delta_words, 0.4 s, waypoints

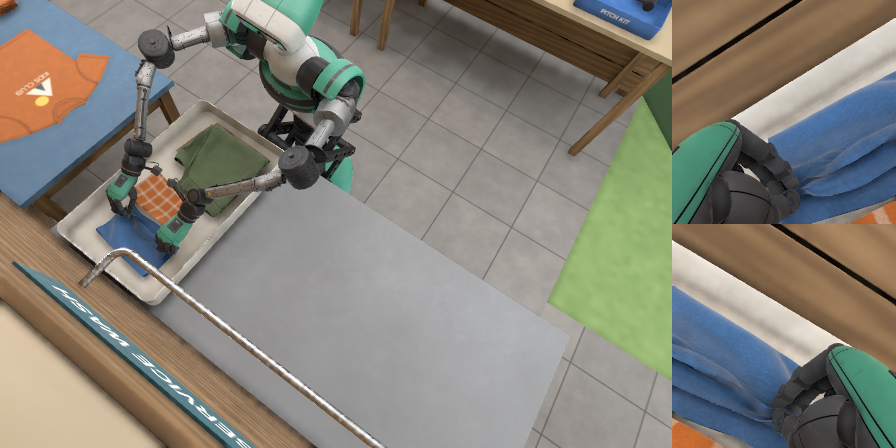R -626 1203 563, -4 94 -34, -57 -30 -76, 0, tips 15 49 120, 20 59 126, 3 56 125, -12 51 121, -27 53 109. L -483 1201 452, -32 94 -14, 57 31 76, 0, tips 16 -43 123, 21 -57 125, 4 -57 125, -12 -52 121, -28 -54 109. Base. Camera 1234, 5 91 41, 100 -6 0

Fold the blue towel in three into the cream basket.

R right 1 away 2 tipaway 2 tipright 2 open 3t499486504i501499499m500502500r500508500l500506500 L right 1 away 2 tipaway 2 tipright 1 open 5t499507501i500499500m500499500r500493500l499493500 B500500500
